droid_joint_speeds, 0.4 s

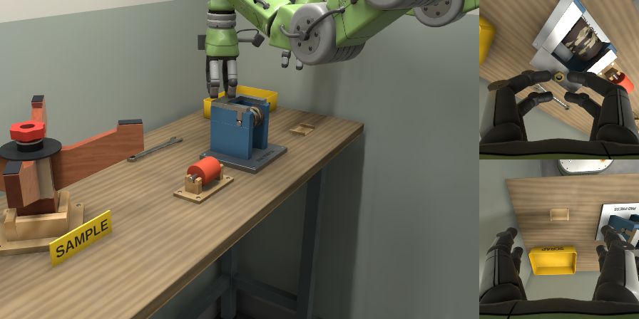R joints 6 -30 80 65 116 152 22, 441 -233 186, 0 0 -100, 3 100 0, 126, tips 18 -74 147, 18 74 147, -18 74 147, -18 -74 147. L joints -24 21 19 69 125 142 97, 537 -3 128, 0 0 -100, -62 78 0, 20, tips 18 18 131, 18 -19 131, -18 -17 131, -18 16 131. Torso joints 785. Base. Camera -32 922 447, 45 -80 -39, -87 -50 3

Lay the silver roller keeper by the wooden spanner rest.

[0.00, 0.00, 0.00, 0.00, 0.00, 0.00, 0.00, 0.00, 0.000, 0.000, 0.000, 0.000, 0.000, 0.000, 0.000, 0.000, 0.000, 0.000, 0.000, 0.000, -0.07, -0.01, 0.20, -0.29, 0.10, -0.15, -1.98, 0.85, 0.000, 0.000, 0.000, 0.000, 0.000, 0.000, 0.000, 0.000, 0.000, 0.000, 0.003, 0.000, 0.000, 0.000, 0.000, 0.000]
